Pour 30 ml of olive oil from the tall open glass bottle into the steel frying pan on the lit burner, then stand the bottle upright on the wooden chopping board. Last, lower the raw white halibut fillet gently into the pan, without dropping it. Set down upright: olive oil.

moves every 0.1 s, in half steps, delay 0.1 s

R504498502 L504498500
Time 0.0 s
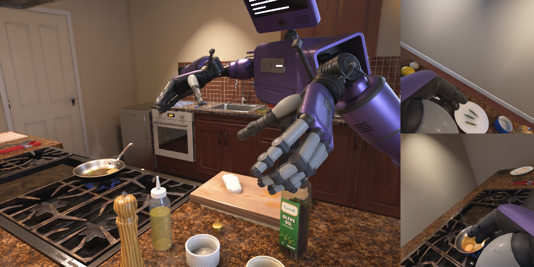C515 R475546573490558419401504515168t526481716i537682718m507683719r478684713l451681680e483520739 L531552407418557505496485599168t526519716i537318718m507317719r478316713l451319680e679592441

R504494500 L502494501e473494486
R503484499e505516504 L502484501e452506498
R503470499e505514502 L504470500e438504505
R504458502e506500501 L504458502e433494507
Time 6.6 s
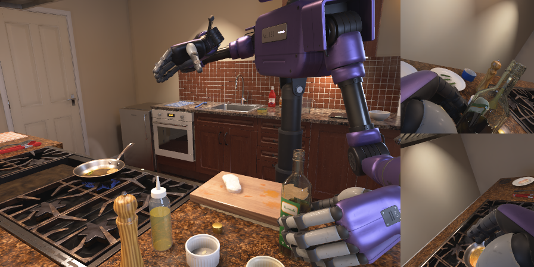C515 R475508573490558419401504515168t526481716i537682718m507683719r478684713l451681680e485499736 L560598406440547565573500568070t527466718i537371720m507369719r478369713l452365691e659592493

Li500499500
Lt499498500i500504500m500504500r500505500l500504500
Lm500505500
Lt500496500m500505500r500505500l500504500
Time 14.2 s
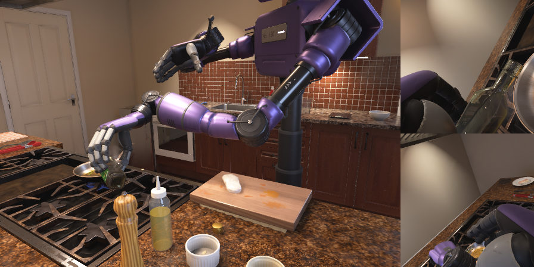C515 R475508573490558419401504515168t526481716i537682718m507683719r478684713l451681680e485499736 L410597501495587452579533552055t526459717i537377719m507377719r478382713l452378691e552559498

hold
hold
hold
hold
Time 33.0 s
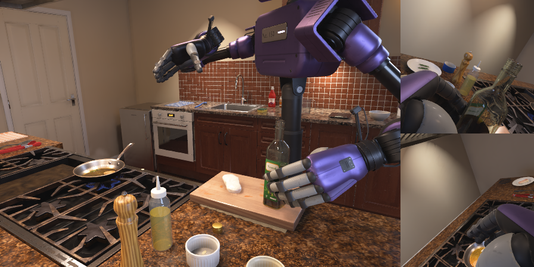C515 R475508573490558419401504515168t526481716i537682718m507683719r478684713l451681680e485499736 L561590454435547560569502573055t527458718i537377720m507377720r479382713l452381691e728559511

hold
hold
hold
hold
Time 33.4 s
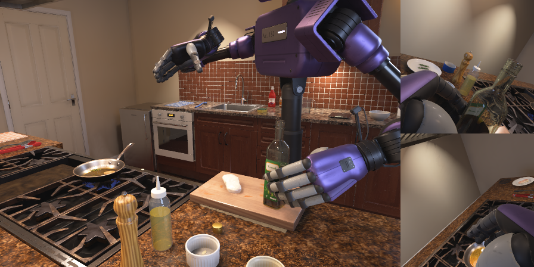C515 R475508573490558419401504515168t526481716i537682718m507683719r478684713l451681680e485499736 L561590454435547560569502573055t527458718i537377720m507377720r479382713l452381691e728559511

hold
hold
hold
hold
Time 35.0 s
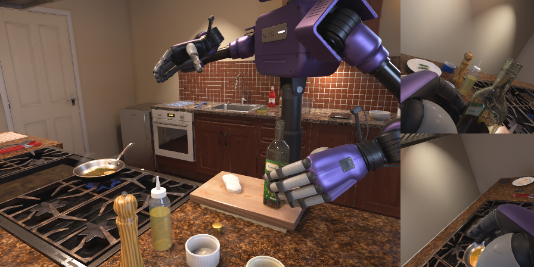C515 R475508573490558419401504515168t526481716i537682718m507683719r478684713l451681680e485499736 L561590454435547560569502573055t527458718i537377720m507377720r479382713l452381691e728559511

hold
hold
hold
hold
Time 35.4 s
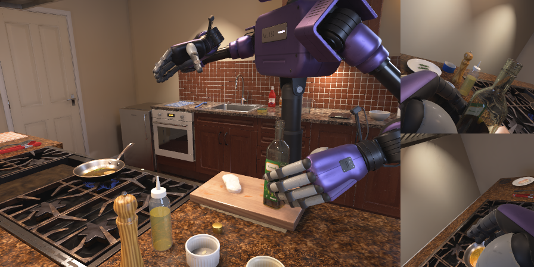C515 R475508573490558419401504515168t526481716i537682718m507683719r478684713l451681680e485499736 L561590454435547560569502573055t527458718i537377720m507377720r479382713l452381691e728559511

hold
hold
hold
hold
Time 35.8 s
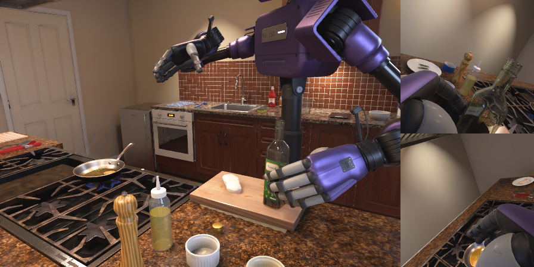C515 R475508573490558419401504515168t526481716i537682718m507683719r478684713l451681680e485499736 L561590454435547560569502573055t527458718i537377720m507377720r479382713l452381691e728559511

hold
hold
hold
hold
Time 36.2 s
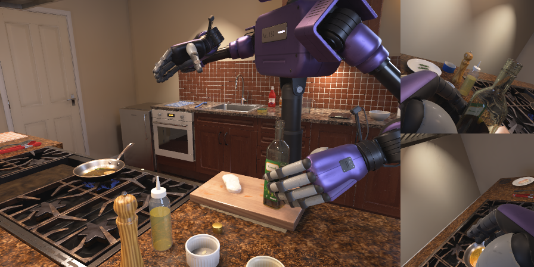C515 R475508573490558419401504515168t526481716i537682718m507683719r478684713l451681680e485499736 L561590454435547560569502573055t527458718i537377720m507377720r479382713l452381691e728559511

hold
hold
hold
hold
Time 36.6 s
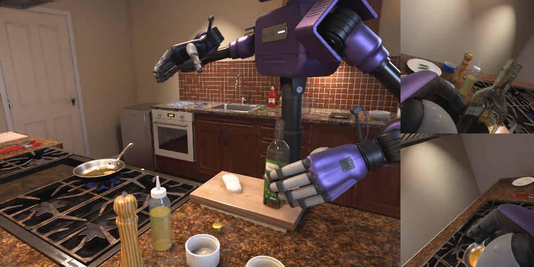C515 R475508573490558419401504515168t526481716i537682718m507683719r478684713l451681680e485499736 L561590454435547560569502573055t527458718i537377720m507377720r479382713l452381691e728559511

hold
L504480500
L499456502t501464490i499522495
L479430508
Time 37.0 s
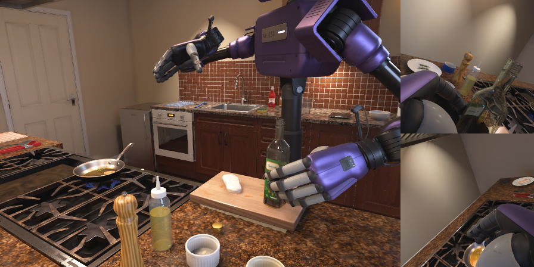C515 R475508573490558419401504515168t526481716i537682718m507683719r478684713l451681680e485499736 L560586454435547560568501573055t526458718i537378720m507377720r478382713l452381691e729558510

L455422517498500499500
L429434525493500497500
L412456530489500495500e436534408
L403478535487500494500e408558421
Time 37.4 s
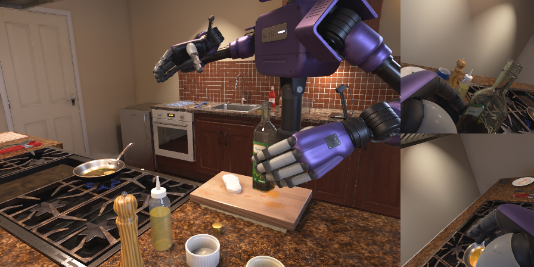C515 R475508573490558419401504515168t526481716i537682718m507683719r478684713l451681680e485499736 L546574459437552558568501573055t526458718i537378720m507377720r478382713l452381691e725558496

L400490536485498495500e388574438
L398492537482498496500e373582451
L399494538480498495500t504463490
L400492536480498495500
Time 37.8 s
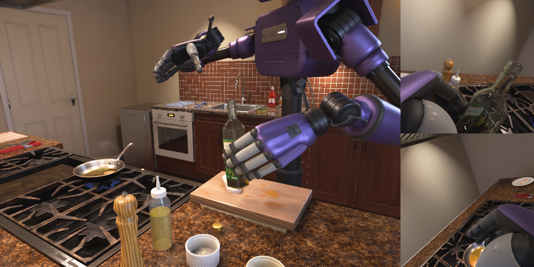C515 R475508573490558419401504515168t526481716i537682718m507683719r478684713l451681680e485499736 L523575466441563551568505573055t526458718i537378720m507377720r478382713l452381691e704572486

L401492534482498496500
L403492535484498497500
L402494537483498494500
L401494539483500494500
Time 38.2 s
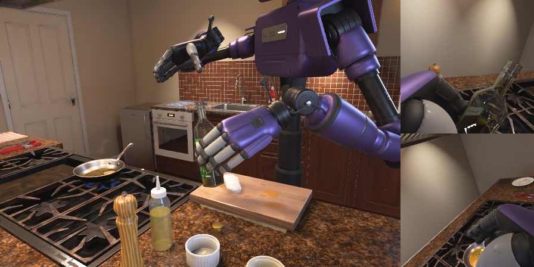C515 R475508573490558419401504515168t526481716i537682718m507683719r478684713l451681680e485499736 L501575472445572541567509574055t526458718i537378720m507377720r478382713l452381691e676584481

L397494539483500494500
L397494539483500494500
L396494541485500495500
L396492541484502497500
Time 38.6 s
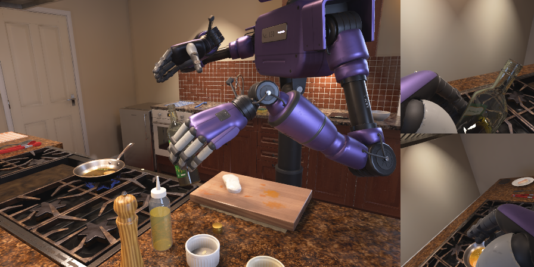C515 R475508573490558419401504515168t526481716i537682718m507683719r478684713l451681680e485499736 L479577479450581531567513573055t526458718i537378720m507377720r478382713l452381691e645589480

L396494541484502497500
L396494541485500495500
L395494543483500494500
L395494543483502494500
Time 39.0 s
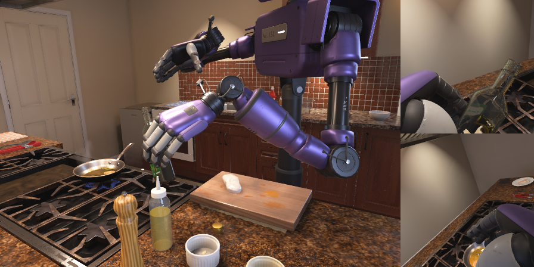C515 R475508573490558419401503515168t526481716i537682718m507683719r478684713l451681680e485499736 L456578486455587520568518572055t527458718i537378720m507377720r478382713l452381691e616588483

L397494543485502495500
L397494543484500497500
L395494543484500497500
L394496544482500496500e382458539
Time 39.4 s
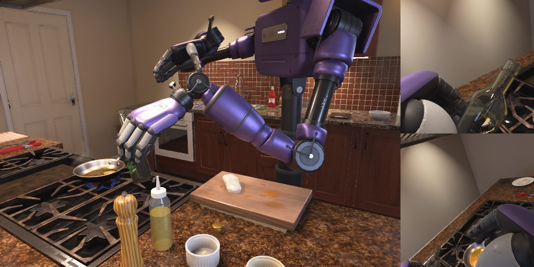C515 R475508573490558419401504515168t526481716i537682718m507683719r478684713l451681680e485499736 L433579493462592510569521569055t527458718i537378720m507377720r478382713l452381691e590583490

L396498545478500495500e385450536
L410504543475500493500e392440515
L428512538472502489500e400428488
L455520528468502488500e420430479
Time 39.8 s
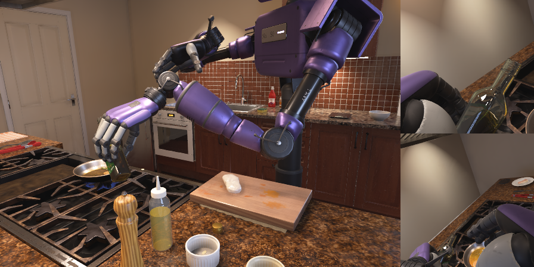C515 R475508573490558419401504515168t526481716i537682718m507683719r478684713l451681680e485499736 L413583500472596492571526566055t527458718i537378720m507377720r479383713l452381691e567570492

L477524518468504488500e438446496
L490528513471504487500e454466514
L497528512473504486500e460474526
L500522511477504487500e466478526
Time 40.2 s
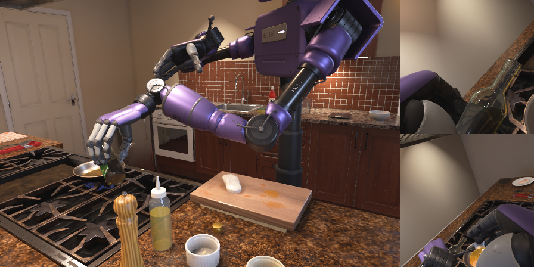C515 R475508573490558419401504515168t526481716i537682718m507683719r478684713l451681680e485499736 L410590501485594469574532559055t528459718i537378720m507377720r479383712l452381691e557562493

L501514507483504490500e470480524
L503510503486502492500e473480521
L503508503490502493500
L502506505490502493500
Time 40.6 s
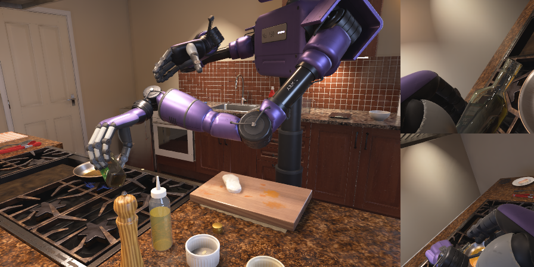C515 R475508573490558419401504515168t526481716i537682718m507683719r478684713l451681680e485499736 L410594501491590457577533554055t528459718i537378720m507377720r479383712l452381691e554560496

L502508505488502492500
L503508503488502492500
L504504502491502496500
L504500502495500498500
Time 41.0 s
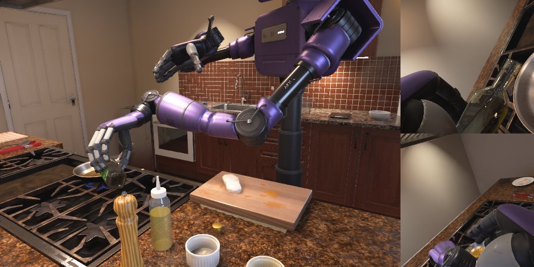C515 R475508573490558419401504515168t526481716i537682718m507683719r478684713l451681680e485499736 L410597501496586450579533551055t528459718i537378720m507377720r479383712l452381691e551559499

hold
L502492501502502501500
hold
hold
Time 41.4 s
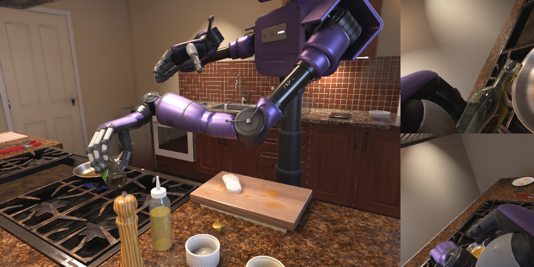C515 R475508573490558419401504515168t526481716i537682718m507683719r478684713l451681680e485499736 L410597500496586449580533550055t528459718i537378720m507377720r479383712l452381691e551559499

Lt501463490
L503492503
hold
hold
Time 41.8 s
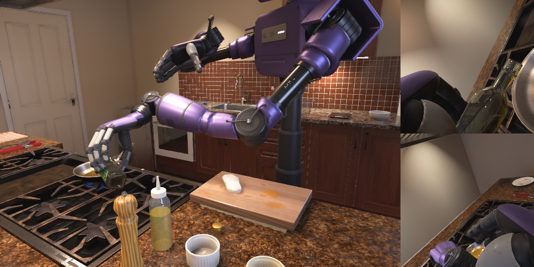C515 R475508573490558419401504515168t526481716i537682718m507683719r478684713l451681680e485499736 L410597501496586450580533550055t528459718i537378720m507377720r479383712l452381691e551559499

hold
hold
hold
hold
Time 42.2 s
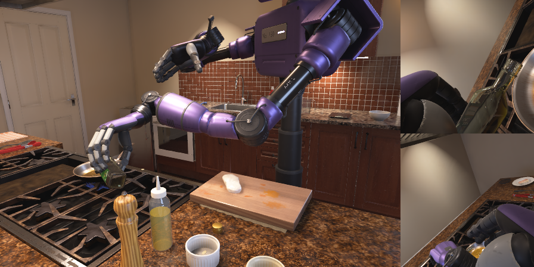C515 R475508573490558419401504515168t526481716i537682718m507683719r478684713l451681680e485499736 L410597501496586450580533550055t528459718i537378720m507377720r479383712l452381691e551559499

hold
hold
Lt500463490
hold
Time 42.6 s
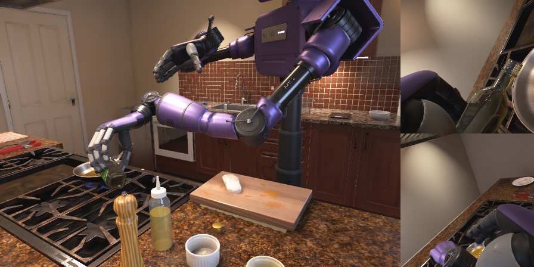C515 R475508573490558419401504515168t526481716i537682718m507683719r478684713l451681680e485499736 L410597501496586450580533550055t528459718i537378720m507377720r479383712l452381691e551559499

hold
hold
hold
hold
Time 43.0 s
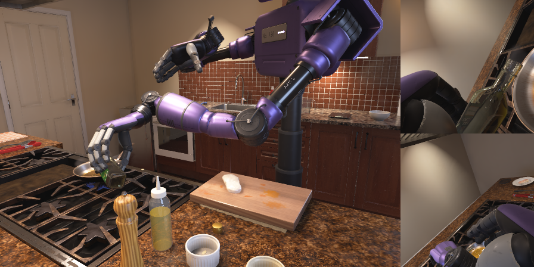C515 R475508573490558419401504515168t526481716i537682718m507683719r478684713l451681680e485499736 L410597501496586450580533550055t528459718i537378720m507377720r479383712l452381691e551559499

hold
hold
hold
hold
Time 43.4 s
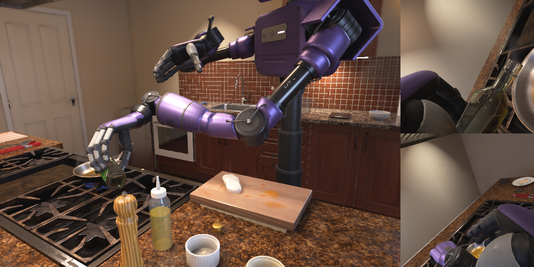C515 R475508573490558419401504515168t526481716i537682718m507683719r478684713l451681680e485499736 L410597501496586450580533550055t528459718i537378720m507377720r479383712l452381691e551559499

hold
hold
hold
hold
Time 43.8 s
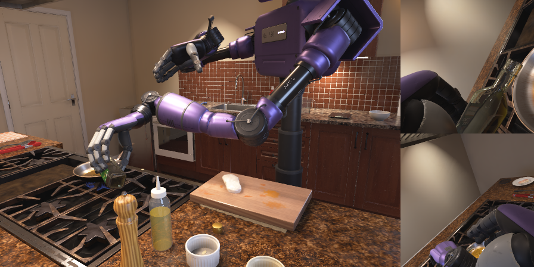C515 R475508573490558419401504515168t526481716i537682718m507683719r478684713l451681680e485499736 L410597501496586450580533550055t528459718i537378720m507377720r479383712l452381691e551559499

hold
hold
hold
hold
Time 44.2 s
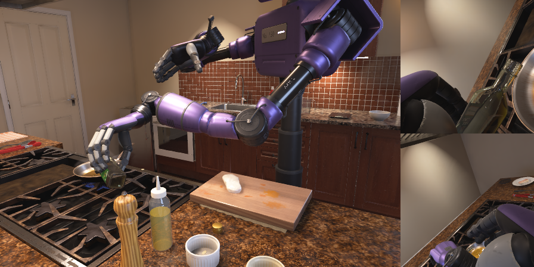C515 R475508573490558419401504515168t526481716i537682718m507683719r478684713l451681680e485499736 L410597501496586450580533550055t528459718i537378720m507377720r479383712l452381691e551559499

Lt499464490
hold
hold
hold
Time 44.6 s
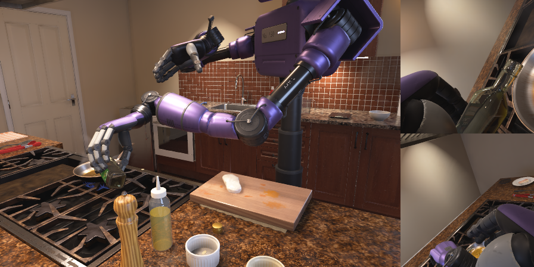C515 R475508573490558419401504515168t526481716i537682718m507683719r478684713l451681680e485499736 L410597501496586450580533550055t527459718i537378720m507377720r479383712l452381691e551559499

L504490502496500498500
L503488503495500498500
L502486505495500498500
L503486503495500498500
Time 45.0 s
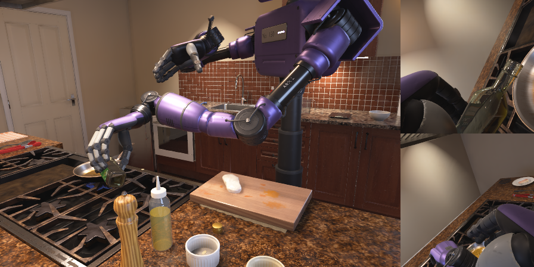C515 R475508573490558419401504515168t526481716i537682718m507683719r478684713l451681680e485499736 L410596501498585447580533549055t527459718i537378720m507377720r479383712l452381691e550558500

L502488501496500498500
L502490501498500499500
hold
hold
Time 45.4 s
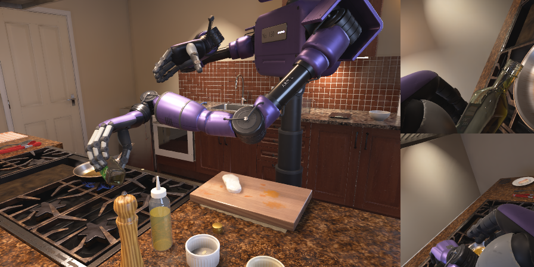C515 R475508573490558419401504515168t526481716i537682718m507683719r478684713l451681680e485499736 L410595501499584445581533549055t527459718i537378720m507377720r479383712l452381691e549557501

hold
hold
hold
hold
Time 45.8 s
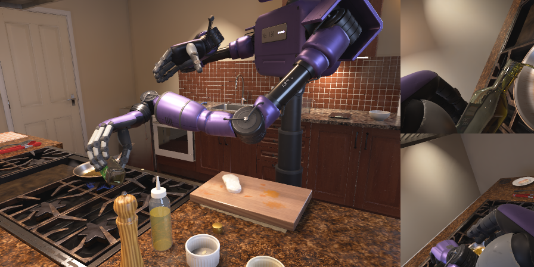C515 R475508573490558419401504515168t526481716i537682718m507683719r478684713l451681680e485499736 L410595501499584445581533549055t527459718i537378720m507377720r479383712l452381691e549557501

hold
hold
hold
L504488502507500503500
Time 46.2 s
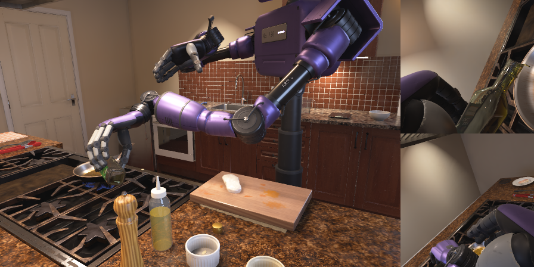C515 R475508573490558419401504515168t526481716i537682718m507683719r478684713l451681680e485499736 L410595501499584445581533549055t527459718i537378720m507377720r479383712l452381691e549557501

L504484500514500508500
L505478498520500514500
L506476496528500517500
L507468494529500518500
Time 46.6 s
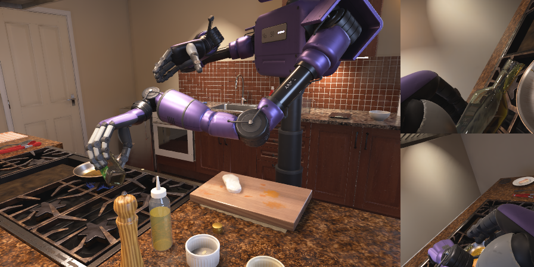C515 R475508573490558419401504514168t526481716i537682718m507683719r478684713l451681680e485499736 L410592501490591459578533553055t527459718i537378720m507377720r479383712l452381691e554561496

L508466493529498518500e515506481
L508460493529498518500e513506482
L511458490529498518500e516508483
L521458488529498518500e523514482
